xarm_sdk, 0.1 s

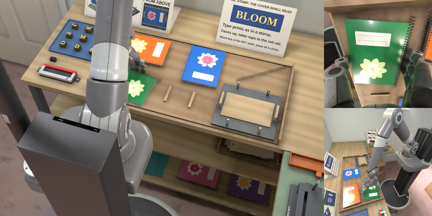R 500 140 30, 1 0 -100, 99 -11 1, 150, tips 0 -89 176, 30 85 178, 0 85 179, -30 85 179. Base. Camera -464 -345 1303, 56 20 -81, 32 -95 -1
arm.set_servo_cartesian([500.1, 140.4, 30.4, 179.4, 0.0, 83.6])
arm.set_gripper_position(838)
arm.move_thumb(0.0, -88.5, 176.0)
arm.move_index(30.3, 85.3, 178.5)
arm.move_middle(0.0, 84.9, 178.6)
arm.move_ring(-30.3, 84.6, 178.8)
base.move(0.0, 0.0, 0.0)

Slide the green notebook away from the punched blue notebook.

arm.set_servo_cartesian([498.6, 139.1, 29.2, 179.4, 0.0, 82.9])
arm.set_gripper_position(754)
arm.move_thumb(0.0, -74.1, 180.4)
arm.move_index(30.3, 78.9, 180.4)
arm.move_middle(0.0, 77.8, 180.5)
arm.move_ring(-30.3, 78.1, 180.6)
